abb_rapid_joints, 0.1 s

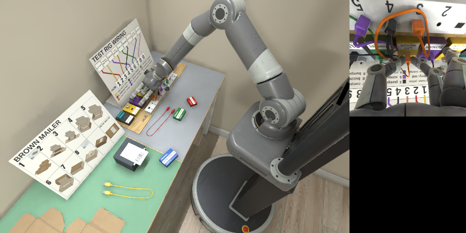R joints 14 52 20 100 -15 0 -96, 749 69 862, 50 22 -84, -28 96 8, 8, tips 0 -17 175, 30 95 176, 0 15 178, -30 96 176. Torso joints 814. Base. Camera 64 595 1777, 37 -44 -82, -76 -65 0
MoveAbsJ [14.5,52.5,19.8,100.0,-15.5,-0.1,-95.6], vmax, fine, tool0;
g_MoveTo 8.1;
Set_thumb [0.0,-16.8,175.0];
Set_index [30.3,94.9,175.9];
Set_middle [0.0,14.6,177.9];
Set_ring [-30.3,95.7,176.2];
Set_torso [814.5];
Set_base [0.0,0.0,0.0];

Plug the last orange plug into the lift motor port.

MoveAbsJ [14.4,52.6,19.7,100.0,-15.5,0.0,-95.6], vmax, fine, tool0;
g_MoveTo 0.0;
Set_thumb [0.0,4.5,165.0];
Set_index [30.3,95.6,175.7];
Set_middle [0.0,-20.2,158.1];
Set_ring [-30.3,96.3,175.7];
